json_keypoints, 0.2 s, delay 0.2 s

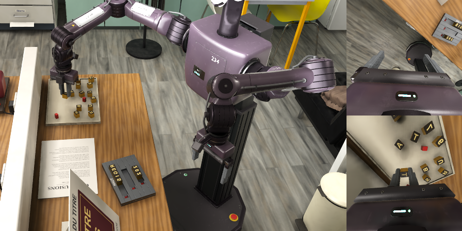R 466 -501 892, 0 0 -100, -51 86 0, 21. L 457 332 1127, 0 0 -100, 0 -100 0, 110. Base. Camera 1175 826 2029, -56 -52 -64, -74 67 10
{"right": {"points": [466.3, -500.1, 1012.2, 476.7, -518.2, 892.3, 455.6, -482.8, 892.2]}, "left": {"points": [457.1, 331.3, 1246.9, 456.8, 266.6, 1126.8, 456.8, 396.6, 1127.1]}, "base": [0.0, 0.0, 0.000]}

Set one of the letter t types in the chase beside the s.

{"right": {"points": [483.6, -398.9, 1012.0, 493.1, -401.7, 892.0, 473.8, -395.7, 892.0]}, "left": {"points": [456.8, 331.4, 1246.6, 456.6, 266.7, 1126.4, 456.6, 396.7, 1126.7]}, "base": [-0.1, 0.2, 0.000]}
